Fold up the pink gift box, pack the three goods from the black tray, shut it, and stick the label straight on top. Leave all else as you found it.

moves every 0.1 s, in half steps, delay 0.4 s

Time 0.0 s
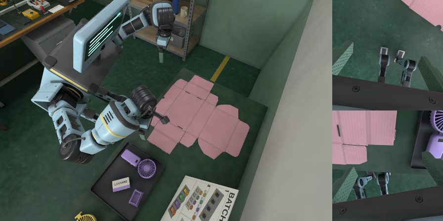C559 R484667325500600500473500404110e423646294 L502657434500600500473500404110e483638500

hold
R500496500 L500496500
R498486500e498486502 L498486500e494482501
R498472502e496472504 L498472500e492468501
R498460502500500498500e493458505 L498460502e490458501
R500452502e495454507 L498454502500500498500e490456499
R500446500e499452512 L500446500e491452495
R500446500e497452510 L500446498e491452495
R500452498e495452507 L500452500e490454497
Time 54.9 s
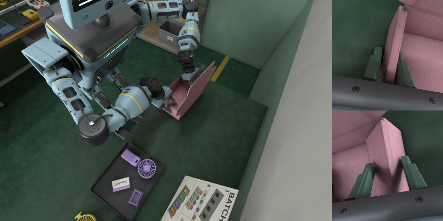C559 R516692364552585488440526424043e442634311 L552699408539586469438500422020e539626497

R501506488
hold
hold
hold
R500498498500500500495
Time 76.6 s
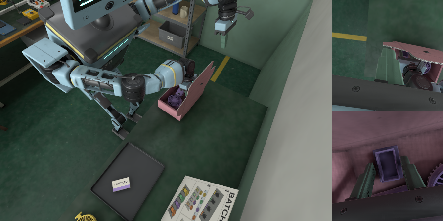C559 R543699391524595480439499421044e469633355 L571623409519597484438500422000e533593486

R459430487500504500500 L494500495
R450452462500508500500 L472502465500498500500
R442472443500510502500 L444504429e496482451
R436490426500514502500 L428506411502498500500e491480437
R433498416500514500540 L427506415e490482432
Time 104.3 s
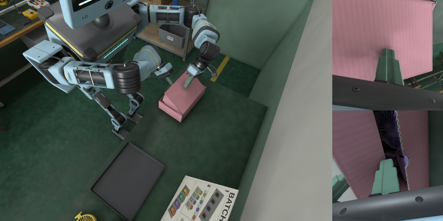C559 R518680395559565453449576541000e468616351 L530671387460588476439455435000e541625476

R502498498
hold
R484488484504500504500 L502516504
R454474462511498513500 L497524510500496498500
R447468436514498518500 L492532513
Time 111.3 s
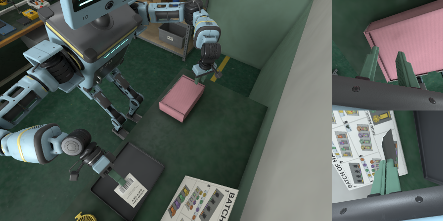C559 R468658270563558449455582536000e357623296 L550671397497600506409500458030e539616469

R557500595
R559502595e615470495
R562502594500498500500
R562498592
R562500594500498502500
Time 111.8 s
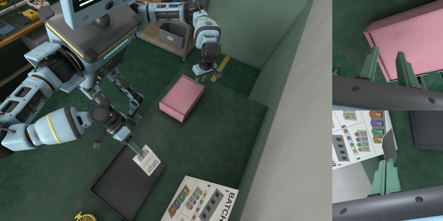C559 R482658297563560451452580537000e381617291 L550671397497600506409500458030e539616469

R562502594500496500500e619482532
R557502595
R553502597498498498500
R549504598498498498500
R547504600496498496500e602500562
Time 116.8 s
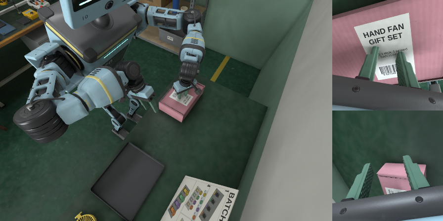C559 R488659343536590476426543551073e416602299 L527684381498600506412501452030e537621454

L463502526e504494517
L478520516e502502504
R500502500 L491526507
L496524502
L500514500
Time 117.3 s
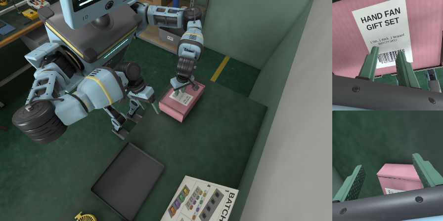C559 R488659343536590476425543551080e416601299 L520680386497600506412500453030e537619458

L500504500
L500484500
L502458502502500502540
L511430513500500500540
Re500500500 L523416531500500500540e504454539
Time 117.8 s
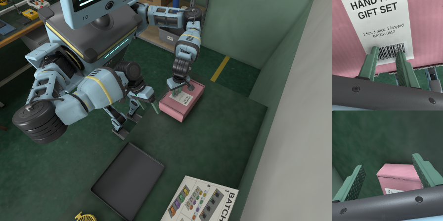C559 R488660343536590476425543551080e416602299 L519684387497600506412500453030e538620458

L534418554
L544430572
L551446582
L551458582
L532478552
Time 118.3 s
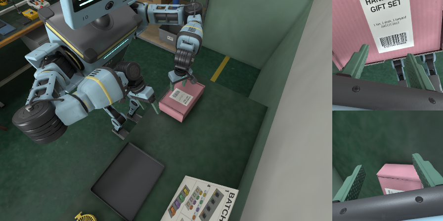C559 R488660343536590476425543551080e416602299 L522669391497600506412500453076e538612466

L512492519
hold
hold
hold
hold
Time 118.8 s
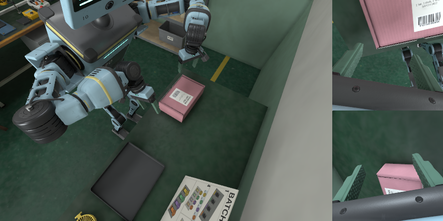C559 R488660343536590476425543551080e416602299 L533658409497600506412500453080e539610482

hold
hold
hold
hold
hold
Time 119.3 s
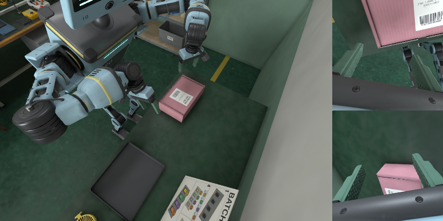C559 R488660343536590476425543551080e416602299 L532658409497600506412500453080e539610482

hold
hold
hold
hold
hold
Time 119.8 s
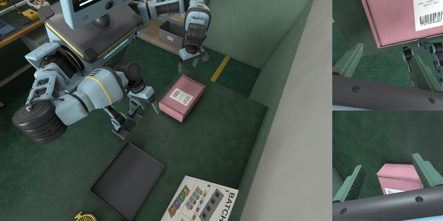C559 R488660343536590476425543551080e416602299 L532658409497600506412500453080e539610482

hold
hold
hold
hold
hold
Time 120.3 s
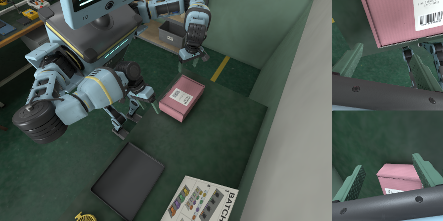C559 R488660343536590476425543551080e416602299 L532658409497600506412500453080e539610482

done
